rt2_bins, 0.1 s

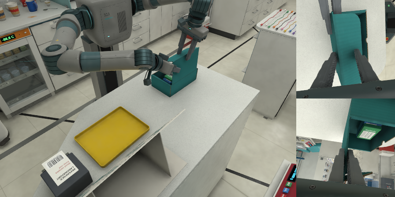R 665 -33 150, -5 81 -58, -100 -7 -2, 8. L 648 32 197, -22 -2 -98, -97 -7 22, 43. Base. Camera 1212 -675 718, -57 48 -67, 66 75 -2

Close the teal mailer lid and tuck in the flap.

0 127 126 129 129 128 128 210 128 128 128 128 128 128 170 128 128 128
